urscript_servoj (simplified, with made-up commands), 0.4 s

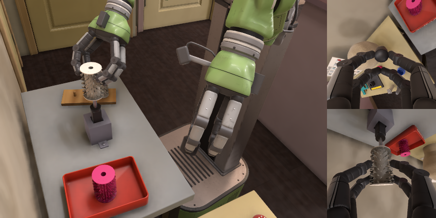R joints -33 -23 37 99 21 -78 -65, 493 62 200, 62 37 -69, -51 86 1, 33, tips 19 -25 146, 18 24 146, -18 27 146, -18 -27 146. L joints 27 -30 45 111 144 112 158, 444 384 251, 51 26 -82, -59 -58 -56, 23, tips 19 19 147, 18 -20 146, -18 -7 142, -18 5 142. Torso joints 796. Base. Camera 682 576 591, -46 -58 -67, -82 56 7
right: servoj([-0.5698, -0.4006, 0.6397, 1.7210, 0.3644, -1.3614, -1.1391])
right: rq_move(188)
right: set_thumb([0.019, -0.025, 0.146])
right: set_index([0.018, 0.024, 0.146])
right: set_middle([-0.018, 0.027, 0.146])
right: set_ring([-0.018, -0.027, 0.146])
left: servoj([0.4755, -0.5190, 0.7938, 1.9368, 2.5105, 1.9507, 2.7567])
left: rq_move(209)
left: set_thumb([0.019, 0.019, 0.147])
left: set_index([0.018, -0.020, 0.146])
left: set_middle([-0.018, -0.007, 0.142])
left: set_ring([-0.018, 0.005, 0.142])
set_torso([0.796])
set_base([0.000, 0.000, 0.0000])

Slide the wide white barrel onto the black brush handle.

right: servoj([-0.5720, -0.3912, 0.5713, 1.6719, 0.3148, -1.2273, -1.1803])
right: rq_move(218)
right: set_thumb([0.018, -0.014, 0.143])
right: set_index([0.019, 0.007, 0.140])
right: set_middle([-0.017, 0.007, 0.139])
right: set_ring([-0.017, -0.008, 0.140])
left: rq_move(240)
left: set_thumb([0.018, 0.005, 0.142])
left: set_index([0.014, -0.001, 0.139])
left: set_middle([-0.018, -0.003, 0.141])
left: set_ring([-0.018, 0.001, 0.140])
